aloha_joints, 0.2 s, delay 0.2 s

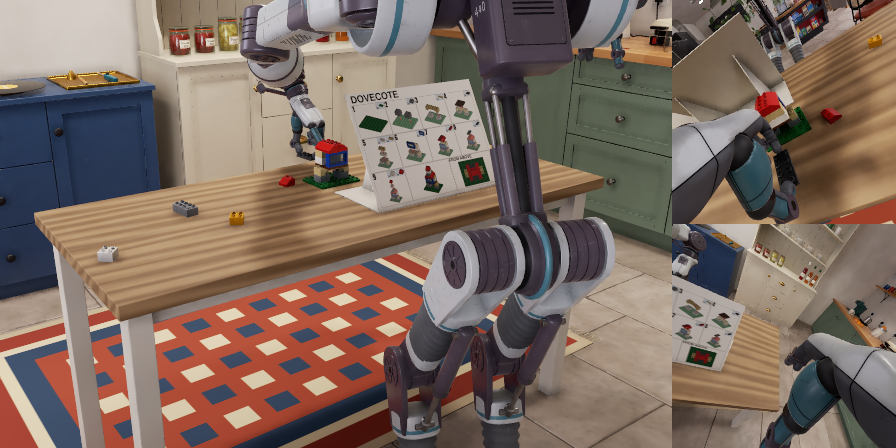R joints 39 145 -49 141 48 -4 74, 406 -490 352, 0 0 -100, 100 0 0, 119, tips 21 -14 152, 30 130 154, 6 130 155. L joints 101 17 -100 39 119 -96 -134, 803 159 46, 0 0 -100, 90 45 0, 33, tips 23 -21 139, 24 -94 140, 9 -55 89. Torso joints 457. Base. Camera -1159 608 594, 90 -25 -35, -26 -97 0
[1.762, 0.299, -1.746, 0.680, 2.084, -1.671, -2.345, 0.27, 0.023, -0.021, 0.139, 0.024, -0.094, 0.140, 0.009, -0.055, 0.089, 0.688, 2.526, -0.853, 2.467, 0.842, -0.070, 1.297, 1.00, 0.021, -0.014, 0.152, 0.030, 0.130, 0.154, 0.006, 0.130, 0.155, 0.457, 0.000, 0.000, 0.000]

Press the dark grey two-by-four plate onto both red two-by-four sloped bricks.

[1.876, 0.457, -1.731, 1.070, 2.113, -1.669, -2.128, 0.15, 0.024, -0.030, 0.137, 0.024, -0.087, 0.138, 0.009, -0.055, 0.087, 0.688, 2.528, -0.853, 2.467, 0.843, -0.069, 1.297, 1.00, 0.021, -0.014, 0.152, 0.030, 0.130, 0.154, 0.006, 0.130, 0.155, 0.456, 0.000, 0.000, 0.000]
